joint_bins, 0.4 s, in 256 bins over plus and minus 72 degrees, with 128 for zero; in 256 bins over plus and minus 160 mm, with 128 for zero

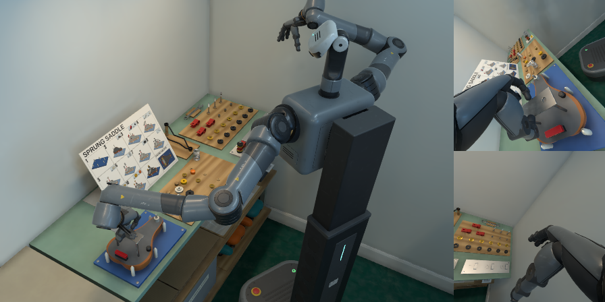R joints 61 87 -32 123 80 -85 53, 551 -253 501, 0 0 -100, 100 0 0, 96, tips 17 -13 122, 29 106 123, 6 107 125, -18 107 121. L joints -43 58 44 80 110 -83 -103, 207 678 152, 16 10 -98, -61 79 -2, 19, tips 17 -21 108, 26 -69 110, 6 -45 63, -14 -43 57. Torso joints 759. Base. Camera -789 953 1287, 65 -44 -62, -54 -84 3

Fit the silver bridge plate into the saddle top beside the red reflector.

128 128 128 128 128 128 128 255 128 128 128 128 128 128 128 128 128 128 128 128 129 128 127 127 128 128 127 11 129 128 128 128 128 128 128 128 128 128 128 128 128 128 128 128
